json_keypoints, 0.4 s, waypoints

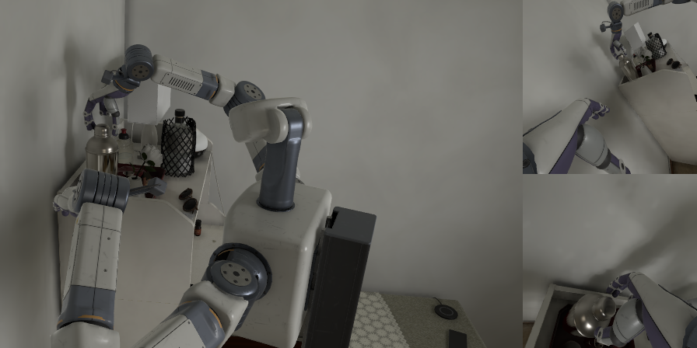R 606 -241 572, 0 0 -100, 99 -13 0, 63, tips 15 8 124, 24 86 126, 6 86 125, -10 40 66, -21 39 59. L 360 198 533, 20 -25 -95, -73 60 -32, 96, tips 15 12 123, 21 -106 124, 4 -106 125, -13 -107 122, -28 -104 102. Base. Camera -154 961 1039, 23 -90 -37, -95 -28 11
{"right": {"points": [606.4, -240.8, 692.3, 565.3, -235.6, 572.3, 647.5, -246.6, 572.3], "thumb": [14.8, 7.6, 124.2], "index": [23.6, 85.6, 125.5], "middle": [6.1, 85.6, 125.1], "ring": [-9.8, 40.0, 65.5], "little": [-21.2, 39.1, 58.7]}, "left": {"points": [335.4, 228.4, 646.4, 317.5, 233.0, 514.4, 402.4, 163.3, 551.4], "thumb": [15.0, 12.0, 123.1], "index": [21.1, -105.7, 124.2], "middle": [4.0, -106.2, 125.3], "ring": [-12.5, -106.9, 121.6], "little": [-28.1, -104.4, 102.2]}, "base": [0.0, 0.0, 0.000]}

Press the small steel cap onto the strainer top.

{"right": {"points": [580.5, -258.9, 742.3, 539.9, -253.9, 622.2, 621.2, -264.7, 622.3], "thumb": [14.6, 7.7, 124.3], "middle": [6.1, 85.5, 125.2], "ring": [-9.9, 40.0, 66.0], "little": [-20.8, 39.0, 58.9]}, "left": {"points": [335.0, 228.9, 645.4, 317.0, 233.5, 513.4, 402.0, 163.7, 550.4]}, "base": [0.1, 0.0, 0.000]}
